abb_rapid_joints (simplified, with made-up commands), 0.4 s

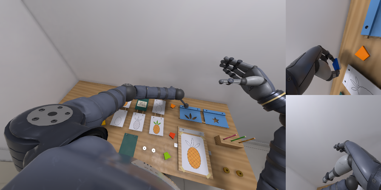R joints 27 25 -7 120 -103 51 -121, 512 -70 505, -4 100 -4, 99 5 15, 96, tips 15 -12 123, 21 106 124, 4 106 125, -13 107 122, -28 104 102. L joints 57 11 -80 64 15 -75 44, 644 111 82, 2 51 -86, -99 15 6, 19, tips 15 -23 124, 16 -67 125, 7 -45 63, -10 -43 56, -22 -41 51. Torso joints 775. Base. Camera 115 39 720, 53 32 -79, 51 -86 0
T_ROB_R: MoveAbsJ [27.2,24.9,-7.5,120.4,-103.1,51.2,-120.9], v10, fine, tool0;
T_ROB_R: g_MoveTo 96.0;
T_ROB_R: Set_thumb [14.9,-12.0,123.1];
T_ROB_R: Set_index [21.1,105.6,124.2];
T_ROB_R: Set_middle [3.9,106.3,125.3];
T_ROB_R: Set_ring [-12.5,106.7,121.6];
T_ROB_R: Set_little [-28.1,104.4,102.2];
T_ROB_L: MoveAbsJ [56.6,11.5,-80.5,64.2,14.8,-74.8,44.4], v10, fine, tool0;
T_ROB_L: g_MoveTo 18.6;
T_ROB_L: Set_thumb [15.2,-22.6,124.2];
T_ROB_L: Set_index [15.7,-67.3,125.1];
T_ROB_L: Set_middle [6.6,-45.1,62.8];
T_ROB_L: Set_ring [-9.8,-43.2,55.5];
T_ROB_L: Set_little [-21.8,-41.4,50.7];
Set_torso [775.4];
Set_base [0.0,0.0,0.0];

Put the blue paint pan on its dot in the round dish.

T_ROB_R: MoveAbsJ [27.3,25.0,-7.5,120.4,-103.2,51.3,-120.7], v10, fine, tool0;
T_ROB_L: MoveAbsJ [53.7,24.5,-72.6,80.0,23.0,-90.9,52.8], v300, fine, tool0;
T_ROB_L: g_MoveTo 3.0;
T_ROB_L: Set_thumb [16.1,-36.7,120.8];
T_ROB_L: Set_index [17.3,-53.7,121.3];
T_ROB_L: Set_middle [6.7,-44.3,63.3];
T_ROB_L: Set_ring [-9.9,-43.4,55.3];
T_ROB_L: Set_little [-21.4,-41.4,50.7];
